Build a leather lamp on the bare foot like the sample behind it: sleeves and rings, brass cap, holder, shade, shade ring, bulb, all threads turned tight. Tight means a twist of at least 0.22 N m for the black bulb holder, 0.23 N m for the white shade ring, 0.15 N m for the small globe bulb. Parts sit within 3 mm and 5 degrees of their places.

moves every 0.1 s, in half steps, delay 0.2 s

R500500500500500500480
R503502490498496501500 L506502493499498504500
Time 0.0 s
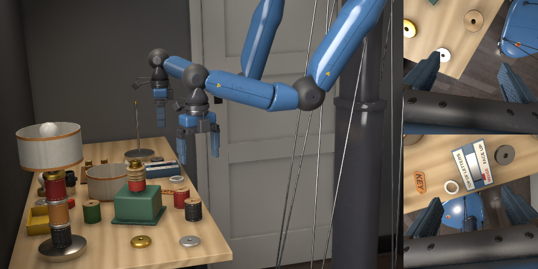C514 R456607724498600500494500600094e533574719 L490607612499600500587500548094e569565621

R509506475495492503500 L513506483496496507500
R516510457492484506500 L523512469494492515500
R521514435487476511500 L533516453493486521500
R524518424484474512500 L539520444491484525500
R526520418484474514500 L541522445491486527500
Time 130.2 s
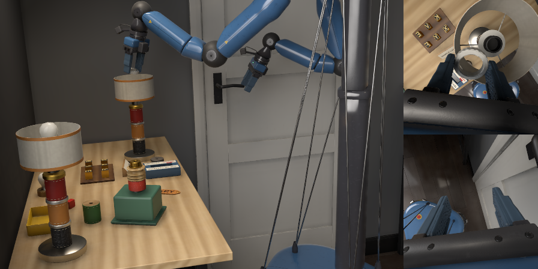C514 R542598835452587512490481598068e644573810 L428565766476597510560506580051e507548739

L500510515498500493500
L499520527495500486500
L498530541491500479500
L497540551488500474500
L498538547490500477500
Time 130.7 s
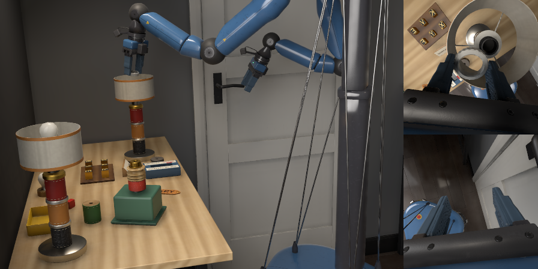C514 R542598835452587512490481598068e644573810 L427568770484598507559504580051e506545741

L501534535494500484500
L501530519498500491500
L501524504
L501520498500500500500
L501520498
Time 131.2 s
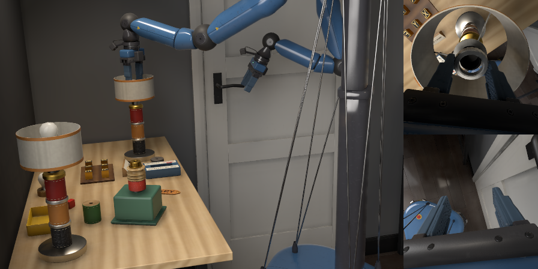C514 R542598836452587512490481598068e644573810 L427578780500600500560500580051e500533749

L502520501
L502520501
L500512500
hold
hold
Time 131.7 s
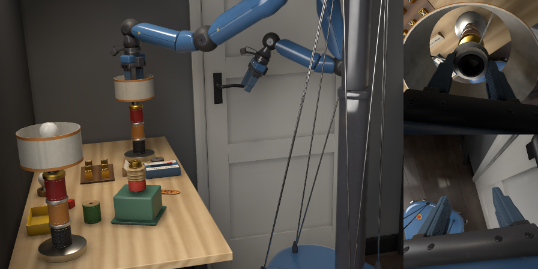C514 R542598836452587512490481598068e644573810 L427583779500600500560500580051e500534749

hold
L500504500500546500500
L498504499500594500500
L498504499500608500500
L498504499500608500500
L498504501500610500500
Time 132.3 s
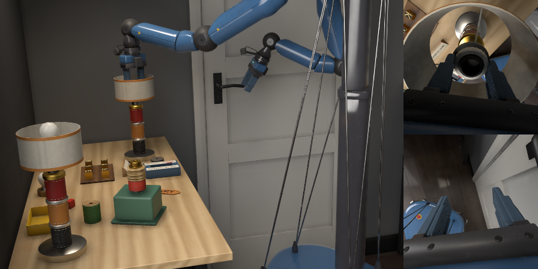C514 R542598835452587512490481598068e644573810 L427583779500600500583500555050e500534748

L498504501500610500500
L498504501500608500500
L499504502500608500500
L499504502500610500500
L499504502500610500500
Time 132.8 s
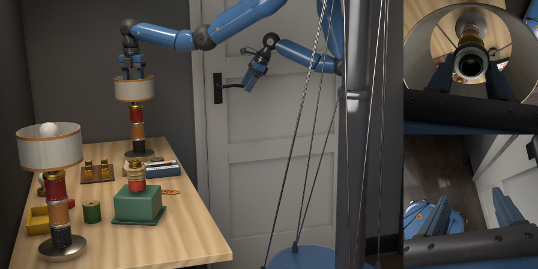C514 R542598835452587512490481598068e644573810 L426583779500600500590500457050e500533748

L499504502500610500500
L501504502500610500500
L501504502500610500500
L501504502500608500500
L501502502500608500500
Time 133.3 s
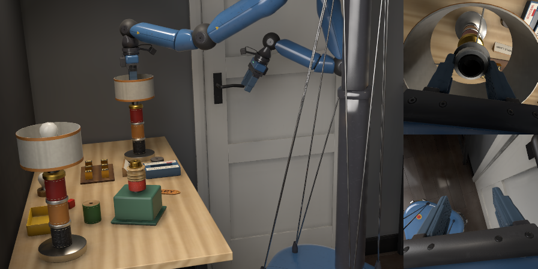C514 R542598836452587512490481598068e644573810 L426583780500600500508500400050e499533749

L501502502500610500500
L504502501500610500500
L504502501500608500500
L502502501500608500500
L502502501500608500500
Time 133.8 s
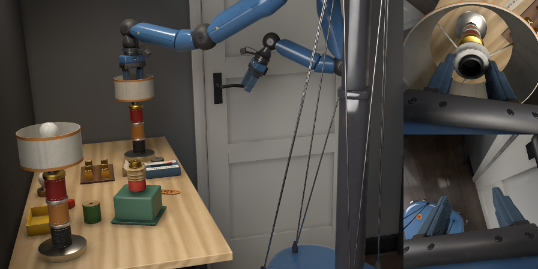C514 R542598836452587512490481598068e644573810 L426583780500600500418500443050e500533749

L502502499500608500500
L502502499500608500500
L502502499500608500500
L502500499500608500500
L501500498500608500500
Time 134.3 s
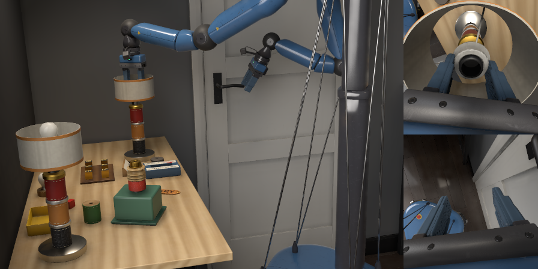C514 R542598836452587512490481598068e644573810 L427583780500600500409500542050e500534749

L501500498500608500500
L501500498500608500500
L501500498500600500510
L501500498500562500500
L500500500
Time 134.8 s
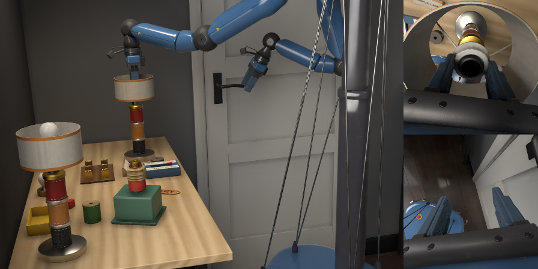C514 R542598835452587512490481598068e644573810 L427584780500600500490500599050e500534749

hold
hold
hold
hold
hold
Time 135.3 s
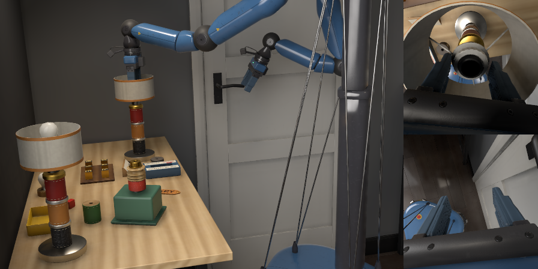C514 R542598836452587512490481598068e644573810 L427584780500600500517500599060e500534749

L500498500500454500500
L500498500500408500500
L498498499500394500500
L498500499500392500500
L500500500500392500500
L500498500500392500500
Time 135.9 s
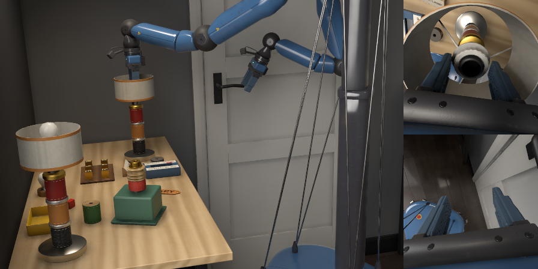C514 R542598836452587512490481598068e644573810 L427583780500600500463500593060e500534749

L500498500500392500500
L500498500500392500500
L500500500500392500500
L498500499500392500500
L500500500500392500500
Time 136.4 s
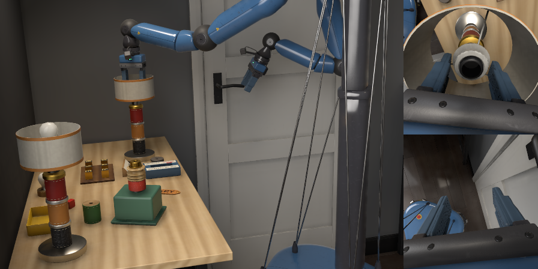C514 R542598836452587512490481598068e644573810 L427583780500600500401500514060e500534749

L500498500500392500500
L500500500500392500500
L500500500500392500500
L500498500500392500500
L500498500500392500500
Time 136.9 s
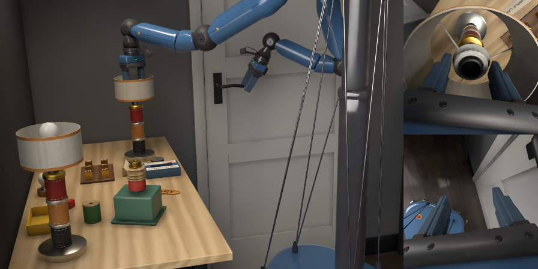C514 R542598836452587512490481598068e644573810 L427583780500600500438500422060e500534749

L502500501500392500500
L502500501500392500500
L500500500500392500500
L500498500500392500500
L501498498500392500500
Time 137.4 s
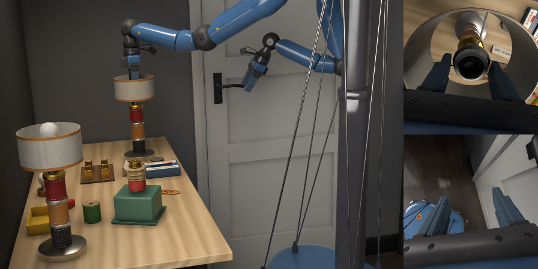C514 R542598836452587512490481598068e644573810 L427583780500600500546500411060e500534749

L501500498502392501500
L500500500502392501500
L500500500500392500500
L500498500500392500500
L500500500500392500500
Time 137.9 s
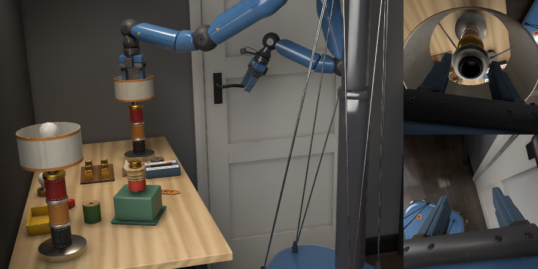C514 R542598836452587512490481598068e644573810 L427583780500600500599500484060e500534749

L500500500500392500500
L500498500500400500500
L500498500500438500500
hold
L502500501500498500500
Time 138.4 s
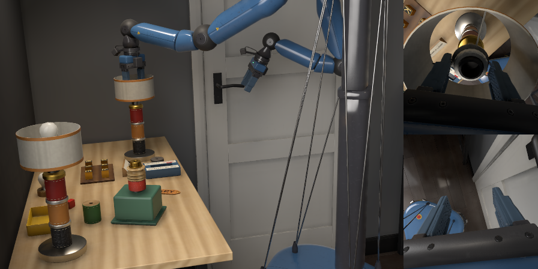C514 R542598836452587512490481598068e644573810 L427583780500600500565500576060e500534749

L502500501500500500495
hold
hold
L500500500500500500495
L500500500500500500495
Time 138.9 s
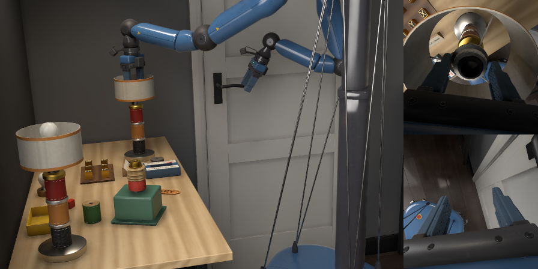C514 R542598836452587512490481598068e644573810 L427583780500600500558500581058e500534749

L500498500500500500495
hold
hold
L500498500500508500495
L500498500500546500500
L500498500500588500500
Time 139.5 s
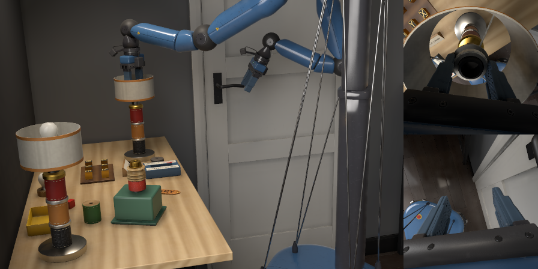C514 R542598835452587512490481598068e644573810 L427583780500600500558500582051e500534749

L500498500500606500500
L500498500500608500500
L500498500500608500500
L500500500500608500500
L500500500500608500500
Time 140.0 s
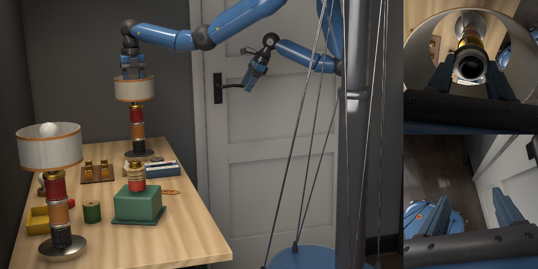C514 R542598836452587512490481598068e644573810 L427584780500600500600500508051e500533749

L500500500500608500500
L500500500500608500500
L500500500500608500500
L500500500500608500500
L500500500500608500500
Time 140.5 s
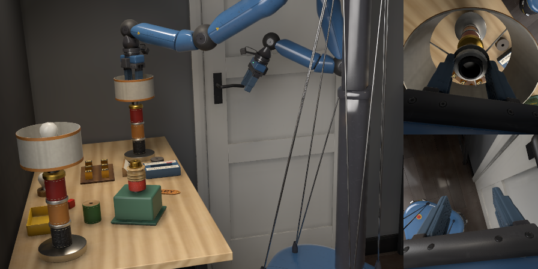C514 R542598836452587512490481598068e644573810 L427584780500600500566500425051e500533749

L500500500500608500500
L500500500500610500500
L500500500500608500500
L500500500500608500500
L500500500500608500500
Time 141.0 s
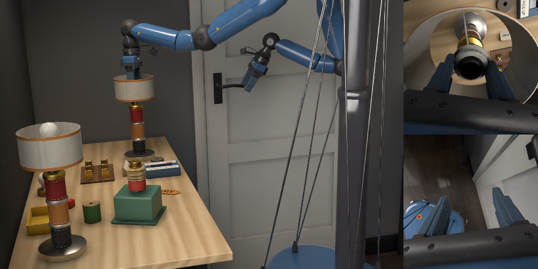C514 R542598836452587512490481598068e644573810 L427584780500600500468500405051e500534749

L500500500500608500500
L500500500500608500500
L500500500500608500500
L500500500500608500500
L500500500500610500500
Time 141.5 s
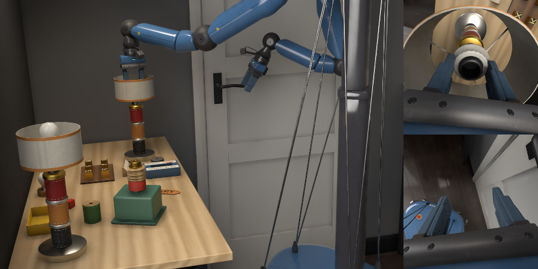C514 R542598836452587512490481598068e644573810 L427584780500600500402500480051e500534749

L500500500500610500500
L500500500500608500500
L500500500500608500500
L500500500500608500500
L500500500500608500500
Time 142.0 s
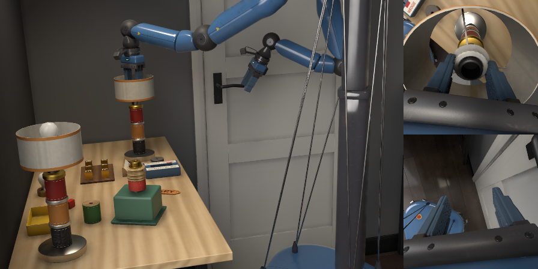C514 R542598836452587512490481598068e644573810 L427584780500600500433500575051e500534749

L500500500500600500510
L500500500500562500500
hold
hold
L500500500500500500500
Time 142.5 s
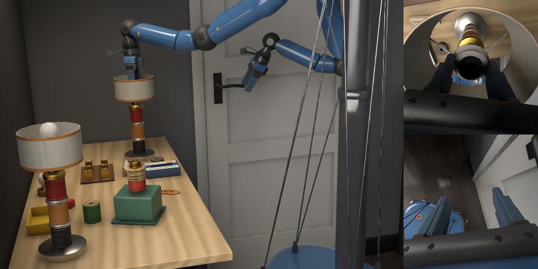C514 R542598836452587512490481598068e644573810 L427584780500600500516500599051e500534749

hold
hold
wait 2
L502498501500454500500
L502498501500408500500
L500500500500394500500
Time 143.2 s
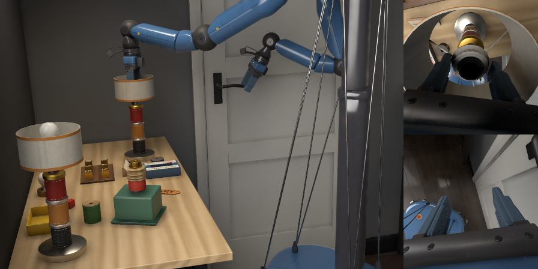C514 R542598836452587512490481598068e644573810 L427584780500600500517500599061e500534749

L500500500500392500500
L500500500500392500500
L500500500500392500500
L500498500500392500500
L500498500500392500500
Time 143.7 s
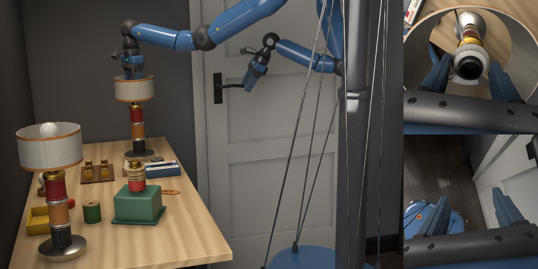C514 R542598836452587512490481598068e644573810 L427584780500600500428500570061e500534749

L501500498500392500500
L502500499500392500500
L502498501500390500500
L500500500501392498500
L500500500501392498500
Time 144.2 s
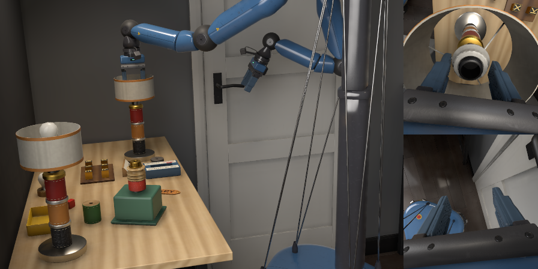C514 R542598836452587512490481598068e644573810 L427584780499600500404500473061e500534749

L500498500500392500500
L500498500500392500500
L500500500500392500500
L500500500500392500500
L500498500500392500500
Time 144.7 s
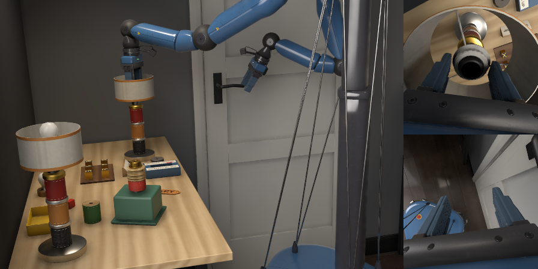C514 R542598836452587512490481598068e644573810 L427584780500600500475500403061e500534749

L500498500500392500500
L500500500500392500500
L500500500500392500500
L500500500500392500500
L502498499500392500500
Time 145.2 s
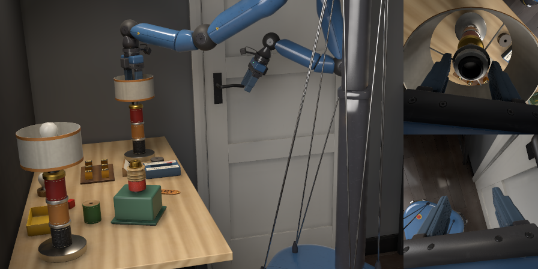C514 R542598836452587512490481598068e644573810 L427584780500600500571500429061e500533749

L502498499500392500500
L500500500500392500500
L500500500500392500500
L500500500500392500500
L500500500500398500500
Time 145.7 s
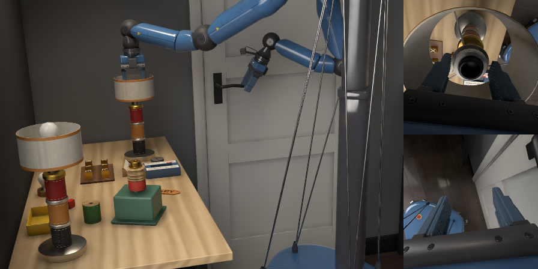C514 R542598836452587512490481598068e644573810 L427584780500600500594500535061e500534749

L500500500500438500500
L500498500500480500500
hold
L500498500500500500495
hold
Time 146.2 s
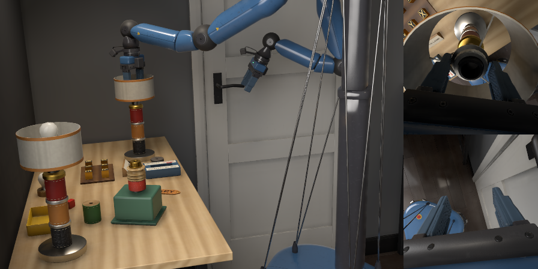C514 R542598836452587512490481598068e644573810 L427584780500600500558500582061e500534749

hold
hold
hold
L502500501500500500495
hold
L502500501500500500495
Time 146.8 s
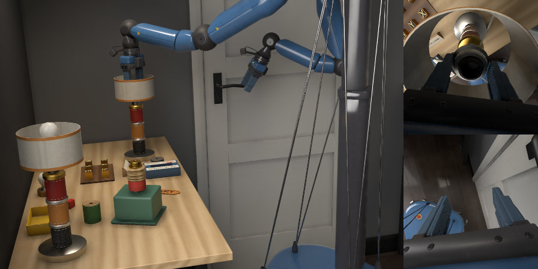C514 R542598836452587512490481598068e644573810 L427584780500600500558500582052e500533749

hold
hold
L502500501500508500500
L502500501500546500500
L500500500500588500500
L500500500500604500500
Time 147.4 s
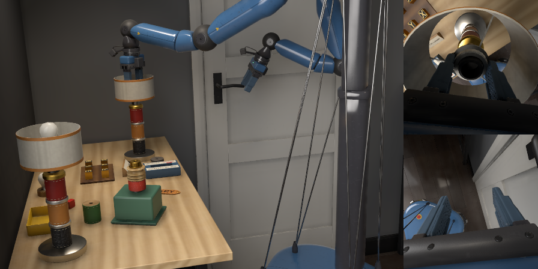C514 R542598836452587512490481598068e644573810 L427584780500600500560500580051e500534749

L500500500499608502500
L500500500499608502500
L500500500500608500500
L500500500500608500500
L500500500500608500500
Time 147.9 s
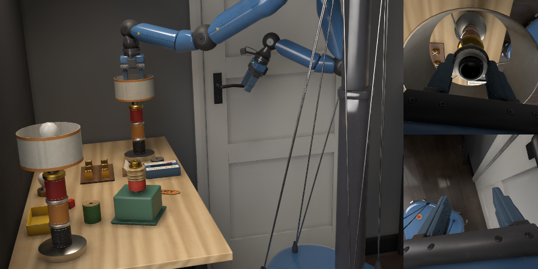C514 R542598836452587512490481598068e644573810 L427584780500600500600500498051e500534749

L500502500500608500500
L500502500500608500500
L500502500500610500500
L500502500500610500500
L500502500500608500500
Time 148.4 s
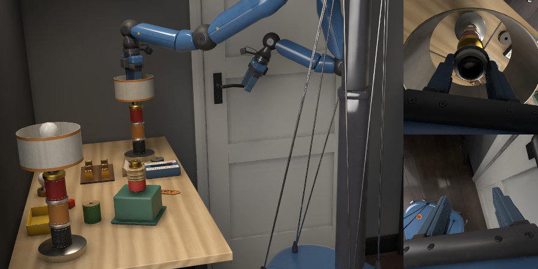C514 R542598836452587512490481598068e644573810 L427584780500600500549500413051e500533749

L500502500500608500500
L500502500500608500500
L500502500500608500500
L500502500500608500500
L499502502500608500500
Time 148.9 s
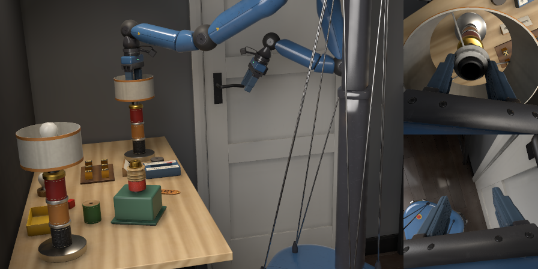C514 R542598835452587512490481598068e644573810 L427584780500600500449500414051e500534749

L499502502500608500500
L499502502500608500500
L499502502500608500500
L499502502500608500500
L500502500500610500500
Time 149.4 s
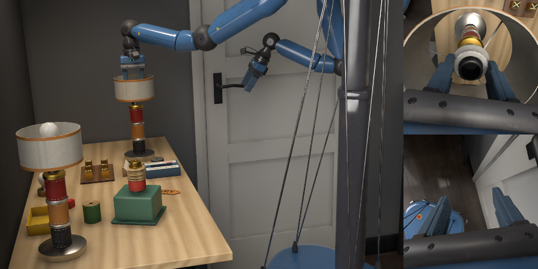C514 R542598835452587512490481598068e644573810 L427584779500600500400500500051e500534749

L502502501500608500500
L502502501500608500500
L502502501500608500500
L502502501500608500500
L502502501500602500510
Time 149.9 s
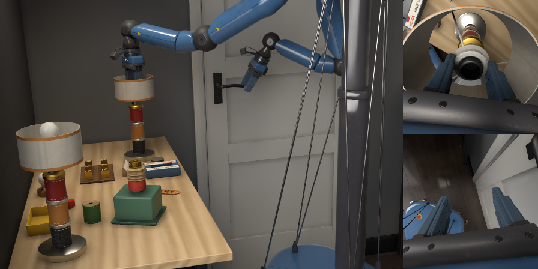C514 R542598836452587512490481598068e644573810 L427584780500600500450500587051e500534749

L502502501500562500500
L502502501498520499500
hold
L502502501500500500500
hold
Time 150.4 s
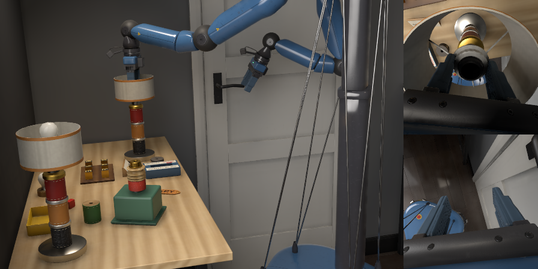C514 R542598836452587512490481598068e644573810 L427584780500600500517500599051e500534749

hold
hold
L500498500500460500500
L500498500500418500500
L500498500500404500500
L500498500500404500500
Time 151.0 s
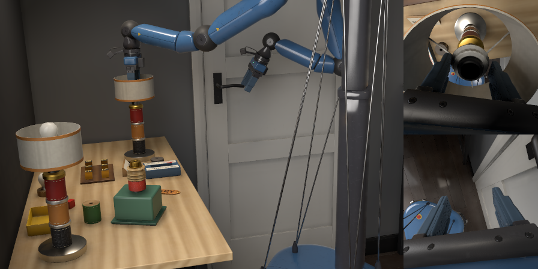C514 R542598836452587512490481598068e644573810 L427585780500600500505500600061e500534749

L500500500500404500500
L500500500500404500500
L500498500500406500500
L501498498500404500500
L501500498500404500500
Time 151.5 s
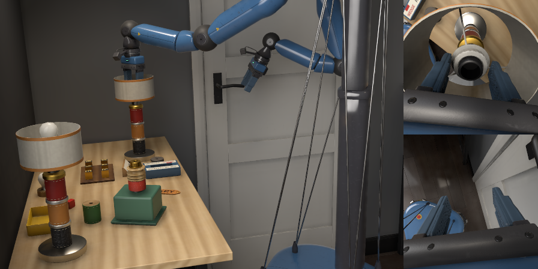C514 R542598836452587512490481598068e644573810 L427585780500600500423500564061e500534749

L500500500500406500500
L500498500500404500500
L500498500500410500500
L500500500500446500500
L500500500500482500500
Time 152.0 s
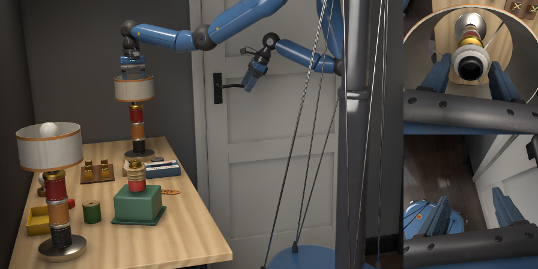C514 R542598836452587512490481598068e644573810 L427584780500600500403500477061e500534749

hold
L502498501500500500495
hold
L500500500
hold
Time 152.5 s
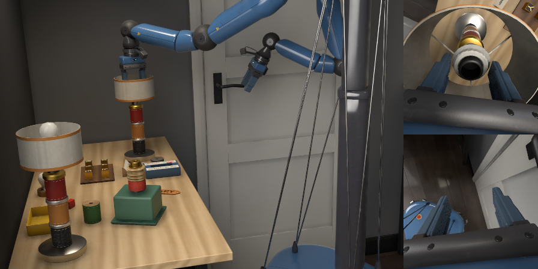C514 R542598836452587512490481598068e644573810 L427584780500600500411500454061e500534749

L500500500502500501495
hold
L501500498500500500495
hold
L500500500500508500500
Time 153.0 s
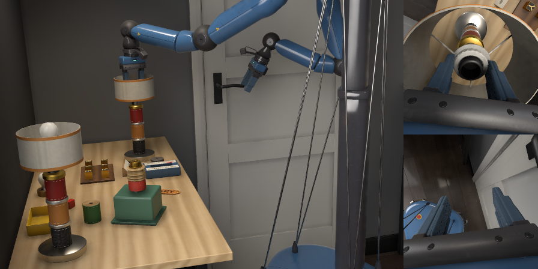C514 R542598836452587512490481598068e644573810 L427584780500600500411500454051e500534749

L500500500500546500500
L500500500500588500500
L500500500500604500500
L500500500500606500500
L500500500500608500500
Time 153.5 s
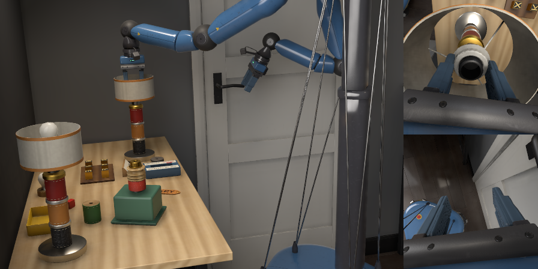C514 R542598836452587512490481598068e644573810 L427584780500600500400500498050e500534749

L500500500500604500500
L500500500500590500500
L500500500500574500500
L500500500500558500500
L500500500500544500500
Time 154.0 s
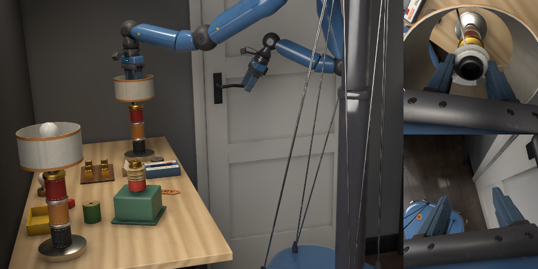C514 R542598836452587512490481598068e644573810 L427585780500600500439500579051e500534749

L500500500500526500500
hold
hold
L500500500500504500513
hold
